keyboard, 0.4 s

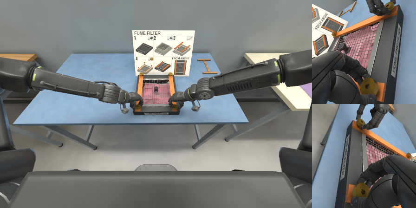R 108 486 320, 1 100 -1, -90 1 43, 20, tips 15 23 104, 20 55 105, 4 56 104, -8 36 47, -18 35 43. L -103 485 323, 0 100 0, -71 0 -71, 20, tips 12 -22 104, 20 -56 105, 5 -54 105, -9 -36 47, -18 -35 43. Base. Head 0 55. Camera 553, 0 82 57, 100 0 0

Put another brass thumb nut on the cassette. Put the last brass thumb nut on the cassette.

R> f1 w2 e14 x15 thumb -1 -2 1 index 1 0 0 middle 1 0 1 L> s2 e10 x14 thumb -1 5 2 index 0 -4 1 middle -1 -2 1
